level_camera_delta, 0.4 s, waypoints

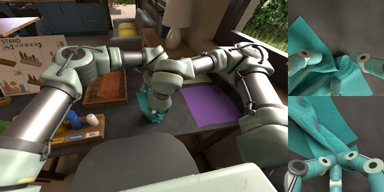R 53 407 270, -5 98 17, 11 17 -98, 0, tips 0 -7 145, 10 3 146, -6 3 144. L 30 445 457, -8 97 23, -15 -24 96, 47, tips 0 31 147, 28 -16 146, -27 -16 146. Base. Head -10 48. Camera 471, 0 75 66, 100 0 0

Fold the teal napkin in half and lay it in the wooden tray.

R500500500500500500499t500506497i489496494m507497496 L500507500500500500499t500500499i500500500m499500500 B500500500 E500500
